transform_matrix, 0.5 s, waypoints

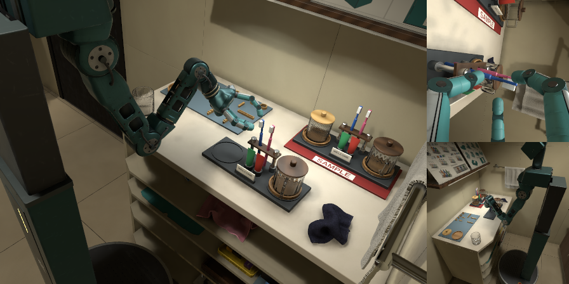R 497 -189 167, 34 -87 -35, -30 -45 84, 48, tips 0 -32 153, 28 16 152, -28 16 152. Base. Camera -263 -728 821, 57 52 -63, 72 -69 8
matrix: 0.891 -0.301 0.340 0.497 0.181 -0.452 -0.874 -0.189 0.416 0.840 -0.348 0.167; gripper: 0.048; thumb: 0.000 -0.032 0.153; index: 0.028 0.016 0.152; middle: -0.028 0.016 0.152
base: 0.000 0.000 0.000

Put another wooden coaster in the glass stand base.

matrix: 0.889 -0.305 0.341 0.494 0.180 -0.452 -0.874 -0.180 0.420 0.839 -0.347 0.170; gripper: 0.057; thumb: 0.000 -0.039 0.152; index: 0.034 0.019 0.152; middle: -0.034 0.020 0.152
